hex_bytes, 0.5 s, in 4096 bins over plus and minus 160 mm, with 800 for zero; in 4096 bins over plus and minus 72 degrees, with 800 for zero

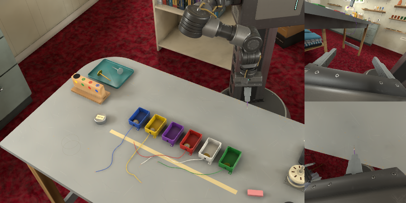R 322 1144 1044, 3 96 -26, -99 7 13, 0. L 675 1317 1088, -99 13 7, 7 3 100, 110. Camera 2062, -6 73 68, 100 8 0

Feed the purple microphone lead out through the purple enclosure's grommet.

92FB655268048B7B94FFF800800800800800800000
